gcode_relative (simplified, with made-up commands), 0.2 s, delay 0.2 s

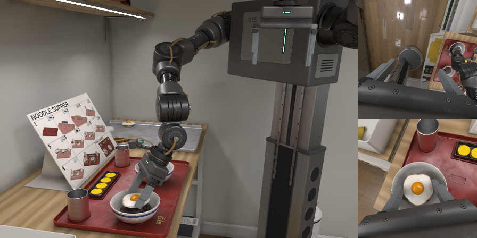R 624 -11 873, 51 -13 -85, -24 -97 0, 75. L 359 237 1273, 0 0 -100, 66 -75 0, 110. Base. Camera 979 696 1324, -56 -79 -26, -82 57 2

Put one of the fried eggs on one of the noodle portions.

T1 G91 G1 X0.2 Y0.0 Z-1.7 A0.0 B0.0 C0.0 S89.7
